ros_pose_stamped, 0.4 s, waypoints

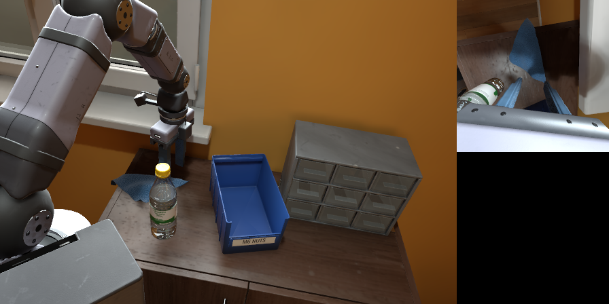R 303 -381 86, 0 -1 -100, 47 -88 1, 60. Camera -328 -14 738, 59 -52 -62, -59 -80 10
pose: {position: {x: 0.3027, y: -0.3807, z: 0.0865}, orientation: {x: 0.971, y: 0.240, z: 0.001, w: 0.005}}
gripper: {position: 0.0595}

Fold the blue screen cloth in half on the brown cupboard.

pose: {position: {x: 0.3289, y: -0.2977, z: 0.0872}, orientation: {x: 0.923, y: 0.384, z: 0.000, w: 0.002}}
